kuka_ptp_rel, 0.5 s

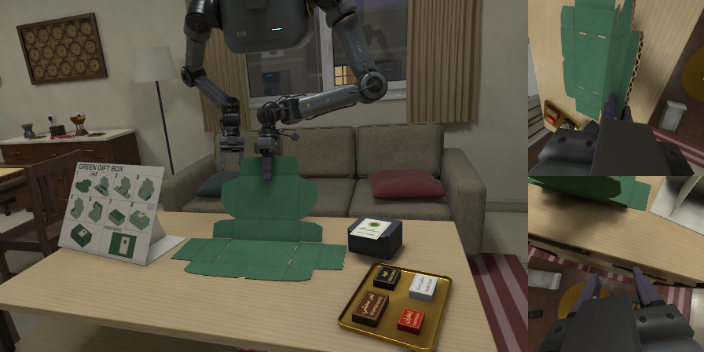R joints -46 35 -46 117 38 -24 -5, 138 -154 161, 57 15 -81, 41 -90 13, 60. L joints 6 26 -67 109 17 -78 -37, 325 56 182, 35 0 -94, -94 -2 -35, 7. Torso joints 693. Base. Camera 1462 448 545, -90 -32 -29, -31 95 -10

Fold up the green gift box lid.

L: PTP_REL {A1 -10.44, A2 -16.51, A3 21.96, A4 -0.12, A5 -5.29, A6 -17.42, A7 -7.41}
L: GRIP(0.4)
